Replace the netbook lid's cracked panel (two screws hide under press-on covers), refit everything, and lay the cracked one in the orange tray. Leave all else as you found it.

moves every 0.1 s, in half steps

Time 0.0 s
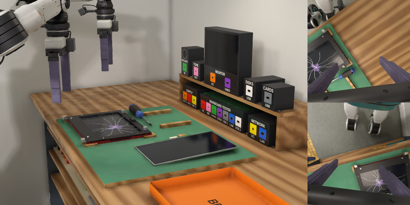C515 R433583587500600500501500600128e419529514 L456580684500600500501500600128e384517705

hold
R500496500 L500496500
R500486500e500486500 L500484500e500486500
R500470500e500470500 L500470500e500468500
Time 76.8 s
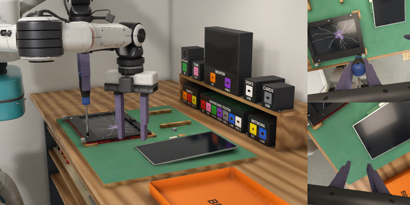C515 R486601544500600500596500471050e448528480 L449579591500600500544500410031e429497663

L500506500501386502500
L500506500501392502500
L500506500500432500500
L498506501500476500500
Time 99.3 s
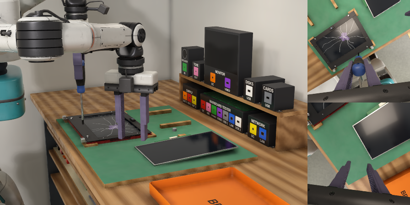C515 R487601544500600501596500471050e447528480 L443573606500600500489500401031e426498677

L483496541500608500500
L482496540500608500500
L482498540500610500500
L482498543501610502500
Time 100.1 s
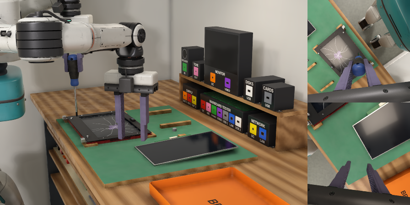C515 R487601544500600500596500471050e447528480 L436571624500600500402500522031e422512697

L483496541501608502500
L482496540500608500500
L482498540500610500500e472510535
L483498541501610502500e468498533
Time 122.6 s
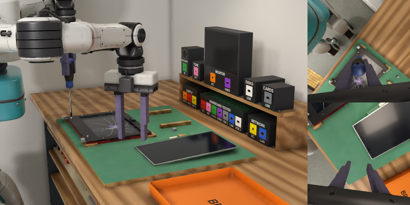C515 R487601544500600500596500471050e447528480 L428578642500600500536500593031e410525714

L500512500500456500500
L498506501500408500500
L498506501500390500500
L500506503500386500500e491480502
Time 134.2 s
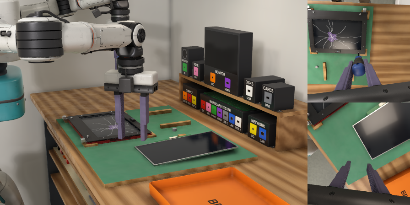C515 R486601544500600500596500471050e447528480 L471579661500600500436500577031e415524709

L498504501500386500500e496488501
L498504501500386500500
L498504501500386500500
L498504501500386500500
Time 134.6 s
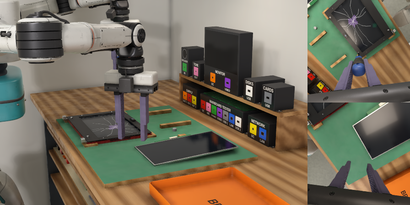C515 R486601544500600500596500471050e447528480 L471579661500600500400500501031e414521709

L498504501500386500500
L497504500500386500500
L497504500500386500500
L497504500500386500500e497486500
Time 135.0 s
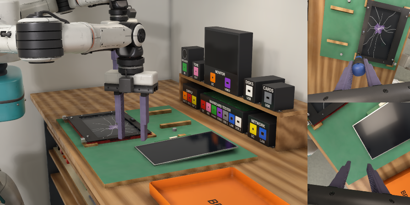C515 R486601544500600500596500471050e447528480 L470579661500600500435500424031e414520709

L500504500500386500500
L500504500500386500500
L500504500500386500500
L499504498500386500500
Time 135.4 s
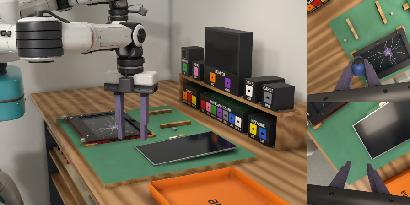C515 R486601544500600500596500471050e447528480 L470579660501600500516500401031e413518709

L502504499500386500500
L502504499498386501500e500484494
L502504499498386501500
L502504499500386500500
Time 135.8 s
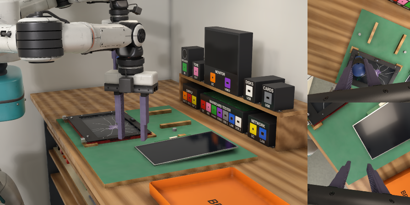C515 R486601544500600500596500471050e447528480 L471579660500600500586500449031e413515708

L502504499500386500500
L500504500500386500500
L501504502498394501500
L501504502498434501500
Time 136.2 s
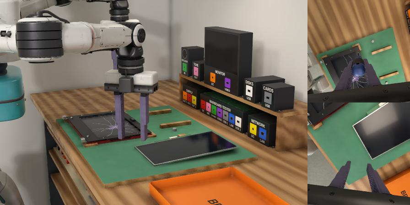C515 R486601544500600500596500471050e447528480 L471579660500600500597500526031e413513708

hold
L499504498500496500500
hold
hold
L500496500
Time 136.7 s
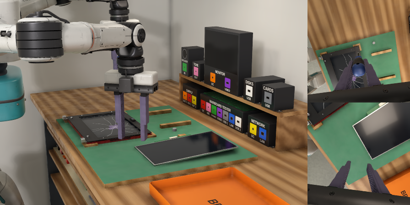C515 R486601544500600500596500471050e447528480 L471579660501600500595499530031e412512708

L500488500498508501500
L500486500500548500500
L499494498500592500500
L499500498500610500500e503506500
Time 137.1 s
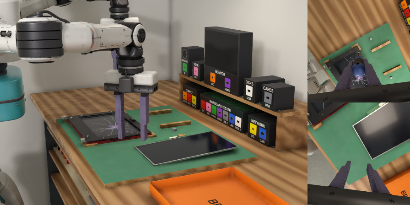C515 R486601544500600500596500471050e447528480 L471577660500600500600500494031e413513708

L498500501502612499500
L498498501502612499500
L498500501500612500500
L498500501500612500500
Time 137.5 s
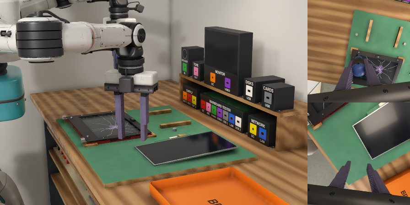C515 R487601544500600500596500471050e447528480 L470577660500600500560500420031e413515709

L498500501500612500500
L498500501500614500500
L501500502500614500500
L501500502500612500500e503506500
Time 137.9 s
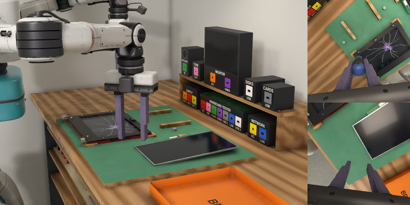C515 R487601544500600500596500471050e447528480 L470577661500600500478500403031e413518709

L501500502500612500500
L501500502500614500500
L501500502500614500500
L500500500500612500500
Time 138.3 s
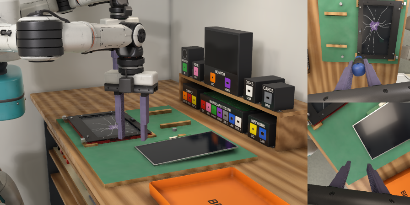C515 R487601544500600500596500471050e447528480 L471577661500600500411500454031e414520709

L500500500500612500500e502504499
L502500499500612500500
L503500500500612500500
L503500500500614500500
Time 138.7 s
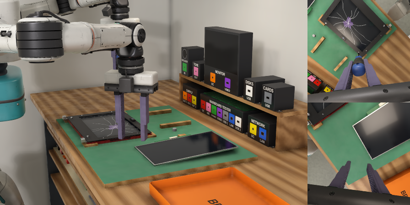C515 R487601544500600500596500471050e447528480 L471578661500600500407500538031e414522709

L502500499500614500500
L500500500502612499500
L500502500502604499500e502500499
L499508498500566500500
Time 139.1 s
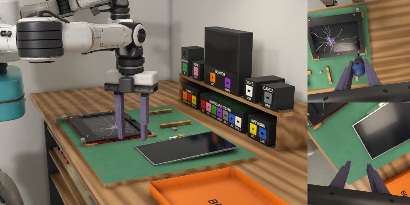C515 R487601544500600500596500471050e447528480 L471578661500600500467500594031e415524709

L502512499500514500500
L500510500500454500500
L498506501500410500500
L498506501500390500500
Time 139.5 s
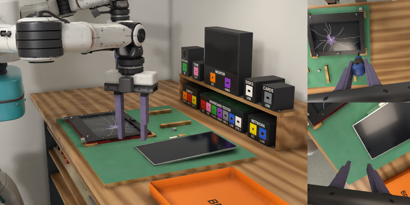C515 R486601544500600500596500471050e447528480 L471579661500600500444500583031e415524709

L500506503500386500500
L498506501500384500500
L498506501500384500500e496488501
L498506501500386500500
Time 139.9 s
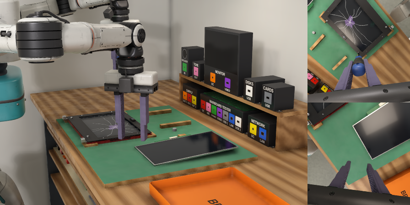C515 R486601544500600500596500471050e447528480 L471579661500600500401500511031e414522709

L498506501500384500500
L498506501500384500500
L497506500500386500500
L499506498500386500500
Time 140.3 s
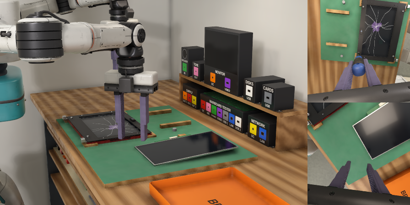C515 R486601544500600500596500471050e447528480 L470579661500600500427500431031e414521709

L499506498500384500500
L500506500500384500500
L500506500500386500500e497488500
L500506500500386500500
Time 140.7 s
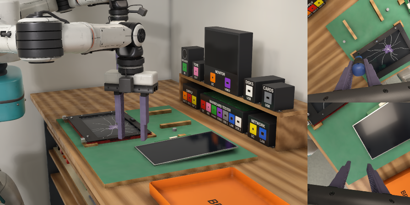C515 R486601544500600500596500471050e447528480 L470579660500600500505500400031e413519709

L500506500500384500500
L502506499500384500500
L502506499500384500500
L502506499500386500500e500488497
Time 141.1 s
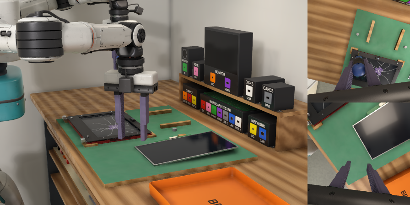C515 R486601544500600500596500471050e447528480 L471579660500600500580500440031e413517709

L501506502500386500500
L501506502500384500500
L501506502500392500500
L500506500500434500500
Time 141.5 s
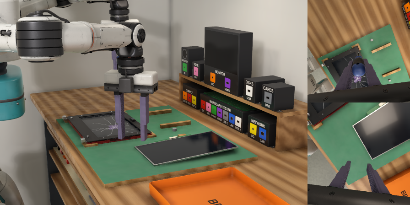C515 R486601544500600500596500471050e447528480 L471579660500600500598500520031e413514708

L500506500500476500500
hold
hold
L500496500
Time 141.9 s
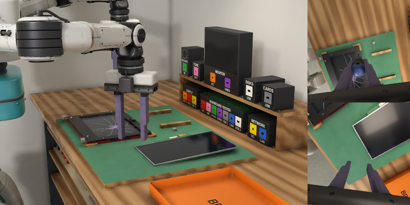C515 R486601544500600500596500471050e447528480 L471579660500600500595499530031e413514708

L500488500498506501500
L500488500500548500500
L500494500500592500500e500502500
L497498500500608500500
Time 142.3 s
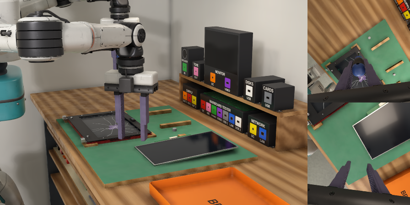C515 R487601544500600500596500471050e447528480 L471577660500600500599500483031e413514708

L497500500500612500500
L498500501500612500500
L498500501500612500500
L498500501500614500500
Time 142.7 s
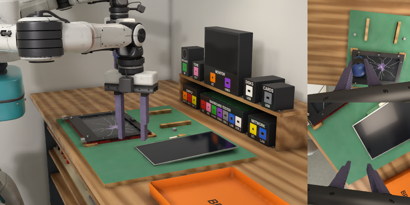C515 R487601544500600500596500471050e447528480 L470577660500600500551500414031e413517709

L500500500500614500500
L500500503500612500500e498502501
L500500503500612500500
L501500502500612500500
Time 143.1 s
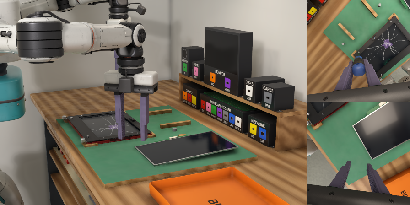C515 R487601544500600500596500471050e447528480 L470577661500600500468500405031e413518709

L501500502500612500500
L500500500500614500500
L500500500500614500500
L501500502500612500500
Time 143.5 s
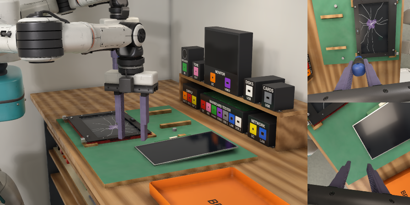C515 R487601544500600500596500471050e447528480 L470577661500600500407500464031e414521709

L501500502500612500500
L501500502500614500500e502500499
L502500499500614500500
L502500499500612500500
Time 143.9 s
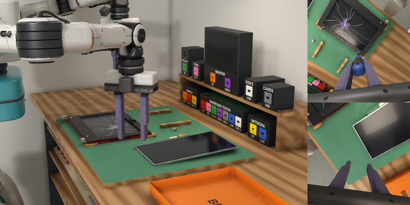C515 R487601544500600500596500471050e447528480 L471577661500600500412500548031e414522709

L502500499501612502500
L502500499501614502500
L502502499500606500500
L500508500500564500500
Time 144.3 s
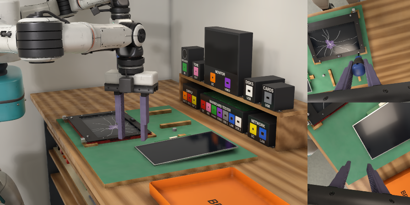C515 R487601544500600500596500471050e447528480 L471578661500600500473500596031e415524709

L498514501500514500500
L500510500500456500500
L500506500500408500500
L498506501500388500500e497492503
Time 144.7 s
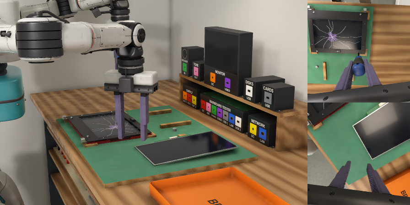C515 R486601544500600500596500471050e447528480 L471579661500600500435500576031e415525709

L498506501500386500500
L498506501500386500500
L498506501500384500500
L498506501500384500500
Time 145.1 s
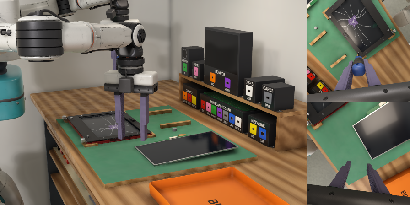C515 R486601544500600500596500471050e447528480 L471579661500600500400500500031e415523709

L498506501500384500500e496490501
L498506501500384500500
L498506501500386500500
L499506498500386500500
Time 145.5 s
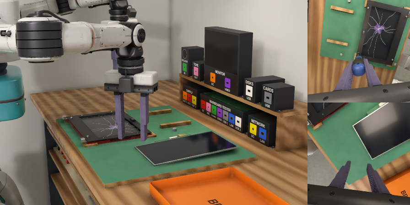C515 R486601544500600500596500471050e447528480 L470579661500600500435500424031e414522709

L499506498500384500500
L499506498501384502500
L500506500500384500500e499488498
L500506500500386500500
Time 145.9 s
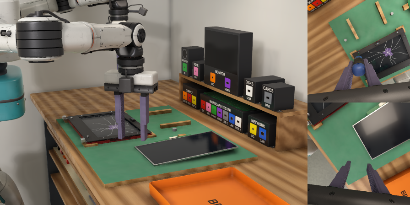C515 R486601544500600500596500471050e447528480 L470579660501600500517500401031e414520709

L500506500500386500500
L500506500500384500500
L502506499501384502500
L502506499500384503500e499484496
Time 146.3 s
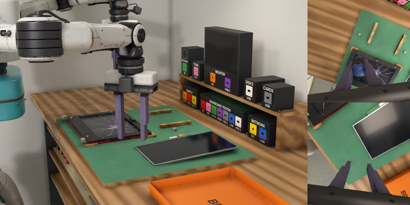C515 R486601544500600500596500471050e447528480 L471579660500600500586500449031e414518709

L500506500500386500500
L500506500500386500500
L501506502498392501500
L501506502498432501500
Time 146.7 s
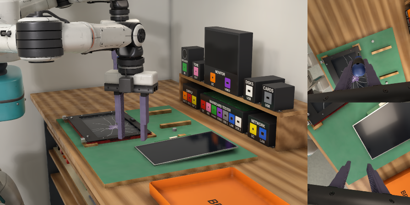C515 R486601544500600500596500471050e447528480 L471579660500600500597500525031e413515708

L500506500500476500500
hold
hold
L500496500
L500488500498506501500
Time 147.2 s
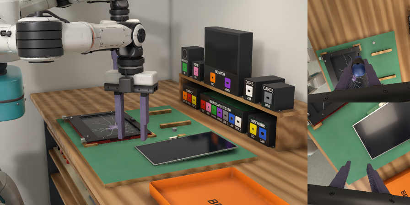C515 R487601544500600500596500471050e447528480 L471579660500600500596500530031e413514708

L500488500500546500500
L499494498500590500500
L497498500500610500500
L498500501500612500500
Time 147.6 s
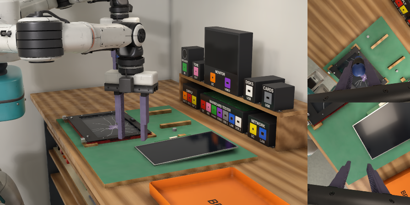C515 R487601544500600500596500471050e447528480 L471577660500600500596500473031e413516708

L498500501500612500500
L500500500500614500500
L498500501500614500500e500506503
L498500501500612500500
